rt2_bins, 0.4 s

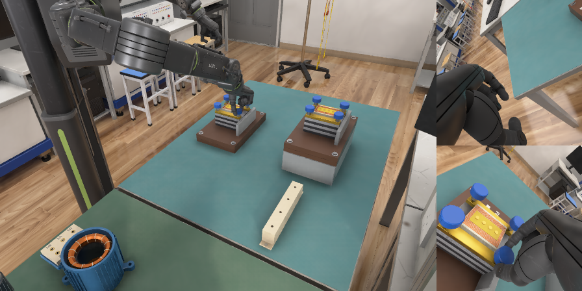R 498 -182 109, -1 1 -100, 65 76 0, 12, tips 13 23 104, 13 58 106, 6 37 59, -8 34 54, -18 32 49. L 453 289 181, 0 0 -100, -93 38 0, 16, tips 14 -20 90, 14 -59 92, 5 -36 62, -8 -34 55, -18 -33 50. Base. Camera 354 -1074 617, 7 81 -58, 99 -11 -3

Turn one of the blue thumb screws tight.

0 128 128 128 128 128 128 223 117 132 128 139 124 128 128 128 128 128 128 128 128 128 128 128 128 128 128 128 128 206 128 128 128 128 128 128 128 128 128 128 128 128 128 128 128 128 128 128
